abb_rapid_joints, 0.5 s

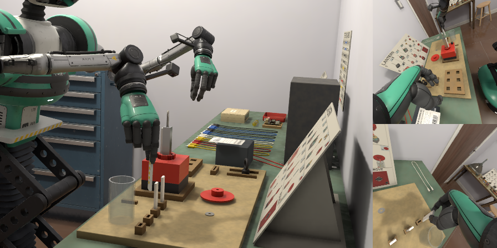R joints 92 62 -85 120 51 -101 114, 499 -273 175, 9 6 -99, 52 -85 -1, 1, tips 15 35 124, 16 59 126, 7 44 64, -10 41 57, -22 41 52. L joints 48 59 -16 99 100 -94 -31, 466 283 236, -15 -8 -99, -46 89 -1, 32, tips 15 -23 124, 23 -70 126, 6 -71 126, -10 -40 66, -22 -40 60. Torso joints 223. Base. Camera 800 -1215 438, -23 95 -19, 97 24 4
T_ROB_R: MoveAbsJ [91.9,62.3,-84.7,120.1,51.2,-101.5,114.2], vmax, fine, tool0;
T_ROB_R: g_MoveTo 1.3;
T_ROB_R: Set_thumb [14.8,35.4,124.0];
T_ROB_R: Set_index [16.2,59.4,125.5];
T_ROB_R: Set_middle [6.6,44.0,64.3];
T_ROB_R: Set_ring [-9.9,41.0,57.1];
T_ROB_R: Set_little [-21.9,41.2,51.9];
T_ROB_L: MoveAbsJ [48.0,59.2,-16.4,99.4,100.0,-94.5,-31.4], vmax, fine, tool0;
T_ROB_L: g_MoveTo 32.1;
T_ROB_L: Set_thumb [15.1,-23.1,124.4];
T_ROB_L: Set_index [23.5,-69.9,125.5];
T_ROB_L: Set_middle [6.0,-70.5,125.5];
T_ROB_L: Set_ring [-9.7,-40.5,66.2];
T_ROB_L: Set_little [-21.8,-39.5,59.6];
Set_torso [223.1];
Set_base [0.0,0.0,0.0];

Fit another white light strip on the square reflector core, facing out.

T_ROB_R: MoveAbsJ [94.0,66.9,-82.4,124.4,57.8,-75.4,74.4], vmax, fine, tool0;
T_ROB_R: g_MoveTo 0.4;
T_ROB_R: Set_thumb [16.0,46.0,121.3];
T_ROB_R: Set_index [17.7,48.6,122.1];
T_ROB_R: Set_middle [6.6,45.0,63.1];
T_ROB_R: Set_ring [-9.8,43.7,55.4];
T_ROB_R: Set_little [-21.8,42.1,50.4];
T_ROB_L: MoveAbsJ [47.9,59.2,-16.4,99.4,99.9,-94.4,-31.4], vmax, fine, tool0;
T_ROB_L: Set_thumb [14.9,-23.2,124.4];
T_ROB_L: Set_ring [-9.8,-40.6,65.4];
T_ROB_L: Set_little [-21.6,-39.5,59.7];
Set_base [-0.1,0.0,0.0];
